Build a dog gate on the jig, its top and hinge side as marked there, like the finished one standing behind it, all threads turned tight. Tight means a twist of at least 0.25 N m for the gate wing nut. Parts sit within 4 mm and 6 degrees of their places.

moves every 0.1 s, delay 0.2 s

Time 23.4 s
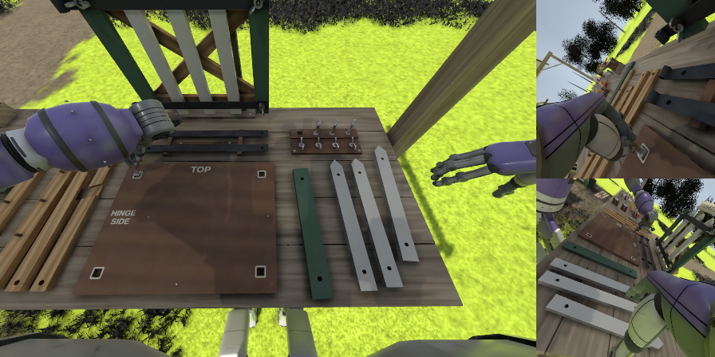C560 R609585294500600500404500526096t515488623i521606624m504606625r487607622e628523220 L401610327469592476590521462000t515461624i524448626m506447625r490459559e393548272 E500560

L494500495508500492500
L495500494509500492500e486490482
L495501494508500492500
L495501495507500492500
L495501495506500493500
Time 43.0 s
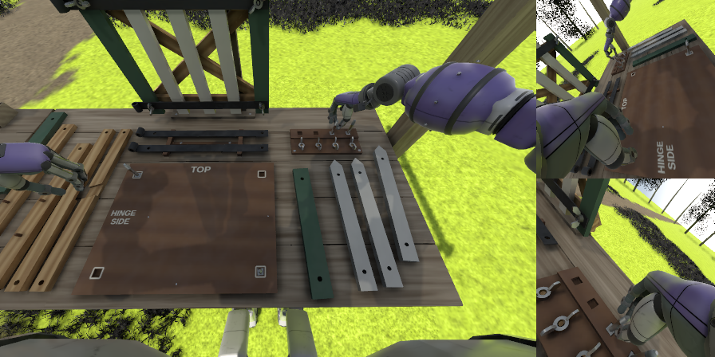C560 R560611369500600500461500592010t515535625i524560625m506559626r490540566e603541284 L394585292500600500414500450020t515471624i524436625m507435625r490460566e377518213 E500560

Rt500505500i500495500m500495500
Rt500506500i500494500m500494500
Rt500501499i500494500m500500499
Rt500506498i500499499m500498498
Rt501510497i499499499m500496498r500500498
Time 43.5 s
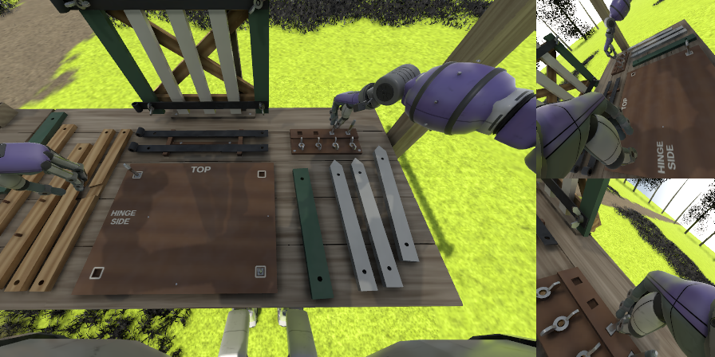C560 R560611369500600500461500592002t515538625i524553626m506556626r490540566e603541284 L394585292500600500414500450020t515471624i524436625m507435626r490460566e377518213 E500560

Rt501508498i499500499m500496499r500500497
Ri499498499r500500497
Rt500505498r500500497
Rr500501498
hold
hold
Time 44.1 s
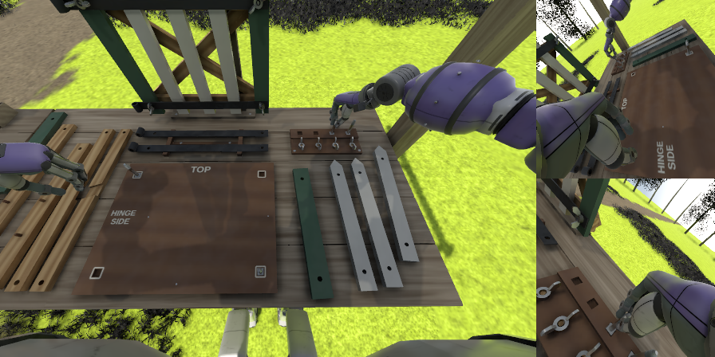C560 R560611369500600500461500592000t515540624i524555626m506555626r490541561e603541284 L394585292500600500414500450020t515471624i524436625m507435626r490460566e377518213 E500560

R500489500
R499475499
R497459498500500499500e507480497
R492452494501500499500e507476498
R475461483502500497500t500507498m500496498r500500499
R458479470504499495500
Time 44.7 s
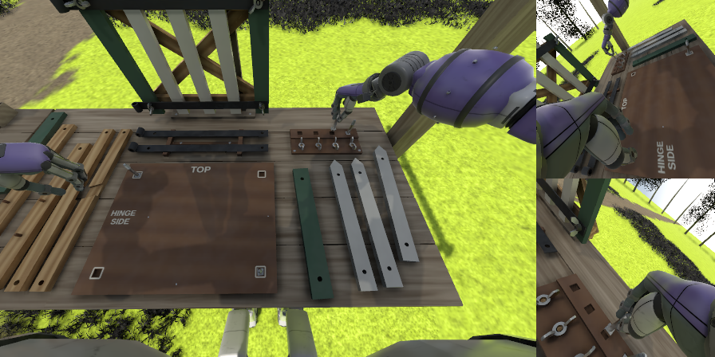C560 R559596368501600501461500592000t515540624i524555626m506555626r490541561e606535283 L394585292500600500414500450020t515471624i524436625m507435626r490460566e377518213 E500560

R447493462505499495500r500500498
R445498461506500495500
R445501461505500495500
R446501462505500494500e478506520
R445501462505499494500e470506525
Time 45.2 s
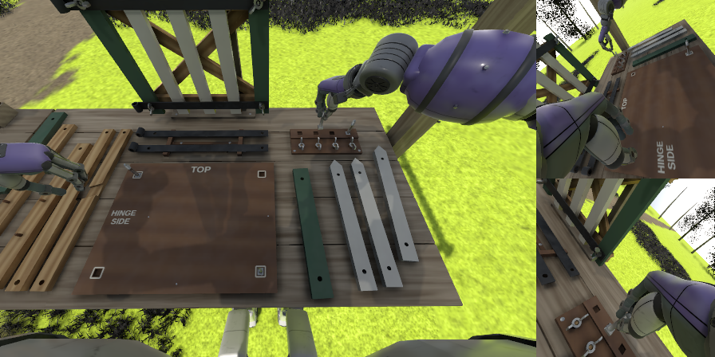C560 R534591350511599510460495592000t515540624i524555626m506555626r490541559e604534285 L394585292500600500414500450020t515471624i524436625m507435626r490460566e377518213 E500560

R445501462506500494500e461508528
R446501462505500495500e454510528
R446502461505500495500e446511527
R450508464505500494500e442515523
R456515469505500495500e443517516
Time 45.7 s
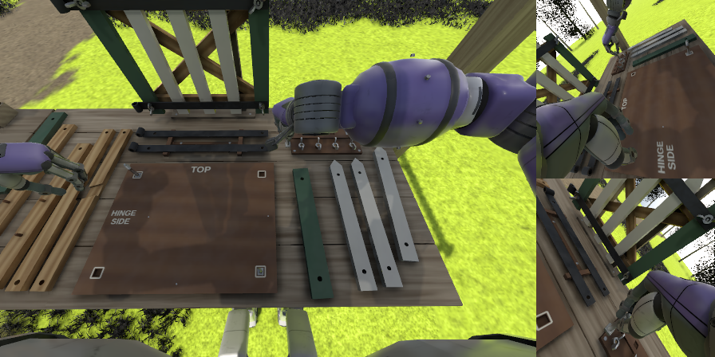C560 R508591332519596519459490591000t515540624i524555626m506555626r490541559e582539299 L394586292500600500414500450020t515471624i524436625m507435626r490460566e377518213 E500560

R471526478503500497500e460520507
R487532490e480520500
R497531497500500499500e493517497
R500522500
R500511500
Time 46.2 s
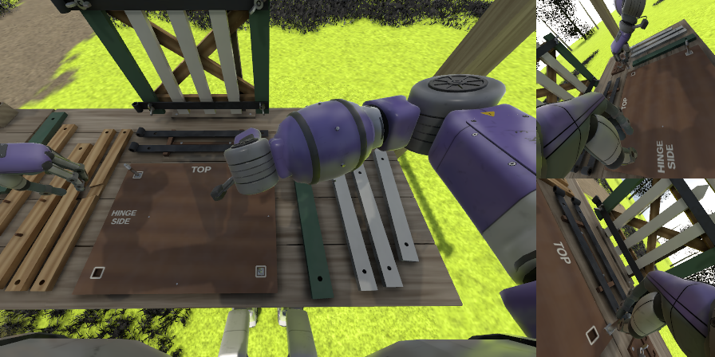C560 R493603321525593525459487590000t515540624i524555626m506555626r490541559e564549302 L394586292500600500414500450020t515471624i524436625m507435626r490460566e377518213 E500560

Rt500506498
Ri500498499
Rr500500501
Rt500505499
hold
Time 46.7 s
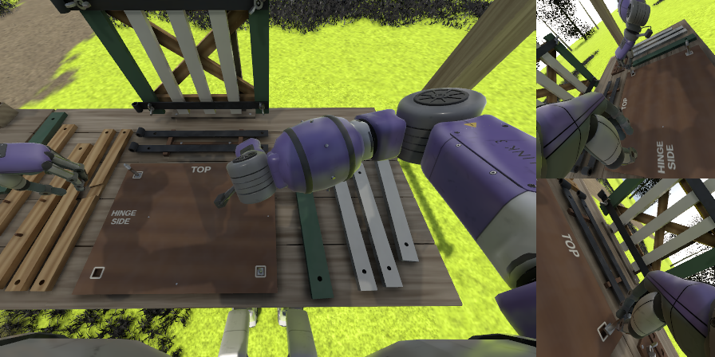C560 R493607321525593525459487590000t515540624i524555625m506555626r490541559e564550302 L394586292500600500414500450020t515471624i524436625m507435626r490460566e377518213 E500560

hold
R500500500501500500500
R501501499503501500500
R501503499504501500500
R501503499504501499500
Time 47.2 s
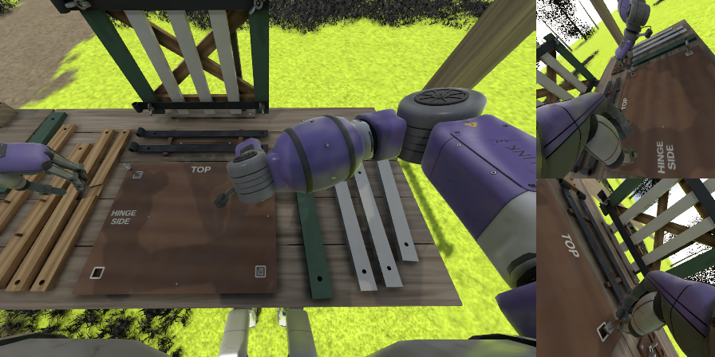C560 R493607321525593526459486590000t515540625i524555625m506555626r490541560e564551302 L394586292500600500414500450020t515471624i524436625m507435625r490460566e377518213 E500560

R501503499504501499500
R501503499505502499500t501506498
R500504499
R500505499
R500505499t500505498
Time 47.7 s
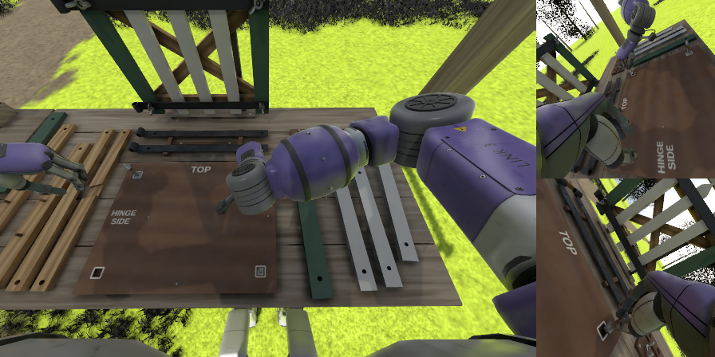C560 R494609321527590533461479590000t515540625i524555625m506555626r490541560e562553301 L394586292500600500414500450020t515471624i524436625m507435626r490460566e377518213 E500560

R498503499
R497501498
R496500496
R498500497499500502500
R501499501496500505500
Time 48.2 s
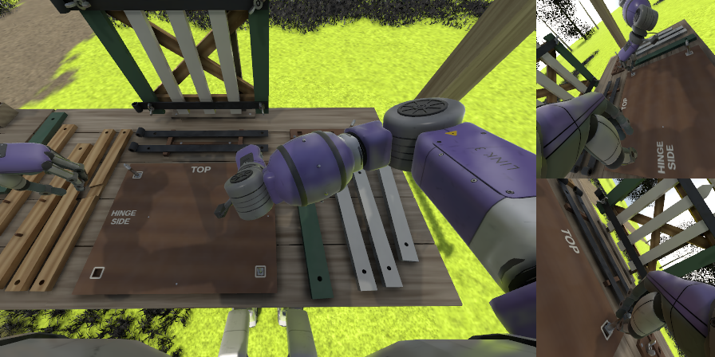C560 R493610320527590533461479590000t515540624i524555625m506555626r490541560e561554301 L394586292500600500414500450020t515471624i524436625m507435626r490460566e377518213 E500560

R504499504493500508500e519494499
R505500505491500508500
R506500506491500508500
R506500506492500508500
R505500505493500507500
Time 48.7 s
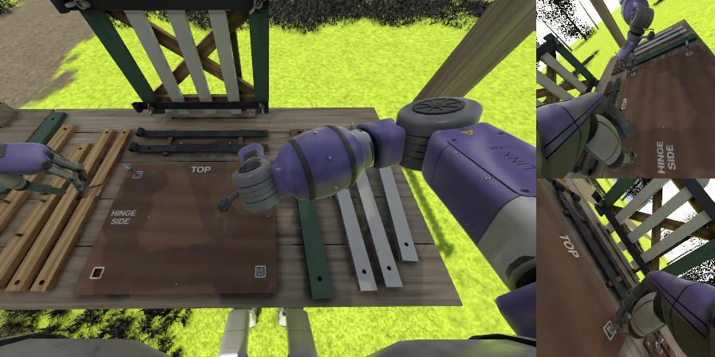C560 R494610321518596523463485592000t515540624i524555625m506555626r490541560e569553300 L394586292500600500414500450020t515471624i524436625m507435626r490460566e377518213 E500560

R505501505493500507500
R505501505494500506500
R505501505495500506500
R504501504497500504500
hold
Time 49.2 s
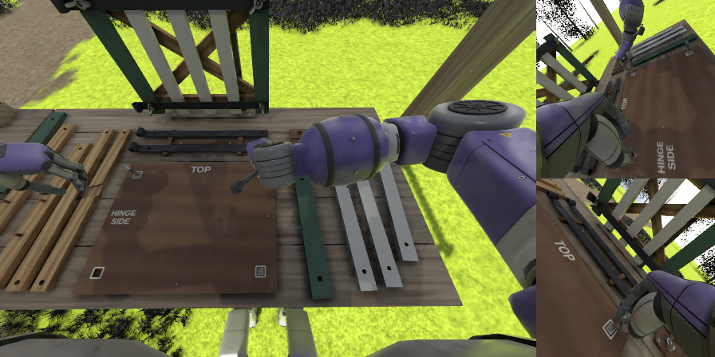C560 R496611323506599511465492593000t515540624i524555625m506555626r490541560e578552297 L394586292500600500414500450020t515471624i524436625m507435626r490460566e377518213 E500560

hold
Ri499499500
Rt500502499i500499500m500498499
Rt500499500i500500499m500501500
Ri500501500
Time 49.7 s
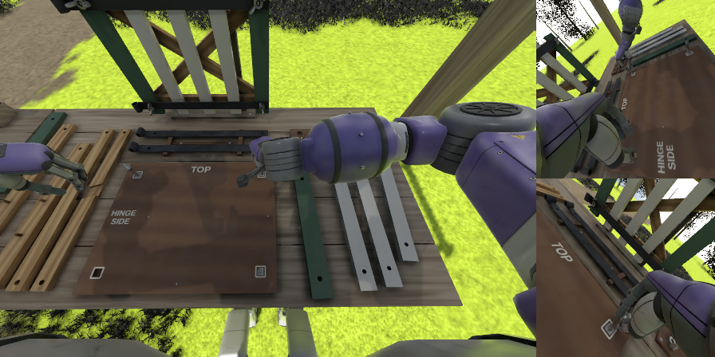C560 R497611324503600509465493593000t515540624i524556626m506555626r490541560e579552297 L394586292500600500414500450020t515471624i524436625m507435626r490460566e377518213 E500560

Rt500499500i500502500m500502500
Rt500498500i500503500m500502500
Rt500496500i500503500m500503500
Rt500492500i500508500m500508500r500499503
Ri500505500r500499504
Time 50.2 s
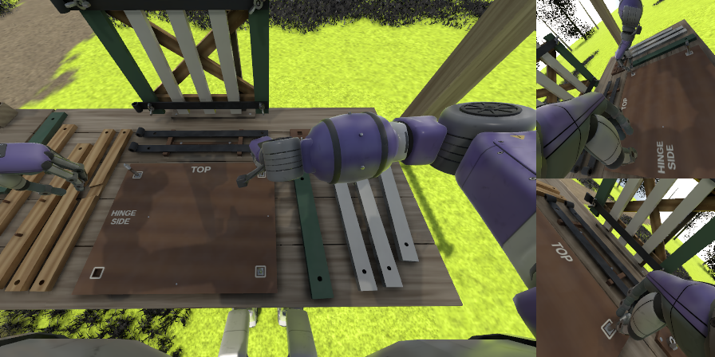C560 R496611324503600509465493593006t515537624i524558625m506558626r490541560e579552297 L394586292500600500414500450020t515471624i524436625m507435626r490460566e377518213 E500560

Rt500495500m500504500r500499504
Ri499501500r500500503
Rr500500502
hold
hold
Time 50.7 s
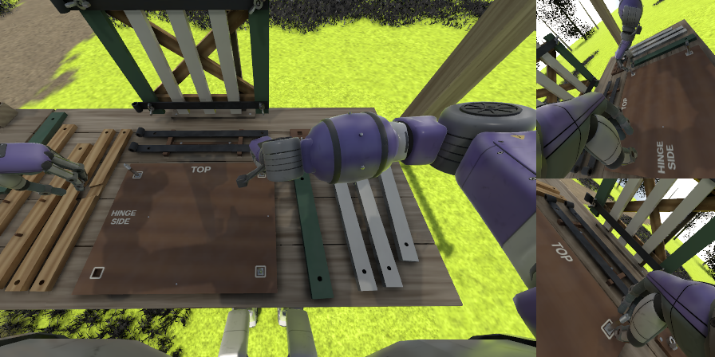C560 R496611324503600509465493593020t515529624i523564625m506564626r490540566e579552297 L394586292500600500414500450020t515471624i524436625m507435626r490460566e377518213 E500560

hold
R500492500
R500479500
R511471506499503500500e510480502
R527469516499507500500e521476497
R543477526498511501500e531479490
R552491530498514501500e534487484
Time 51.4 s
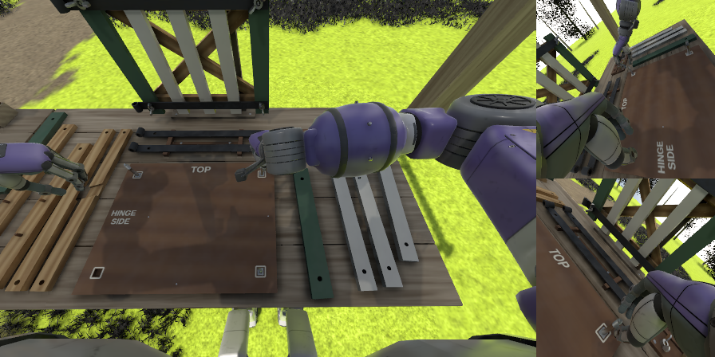C560 R500602325503600508468493594020t515529624i523565625m506564626r490540566e584545297 L394586292500600500414500450020t515471624i524436625m507435626r490460566e377518213 E500560

R558499534498516501500e533490481
R560501535499516501500
R559501534499515501500
R559501534498515501500
R560501535498516501500e516493487
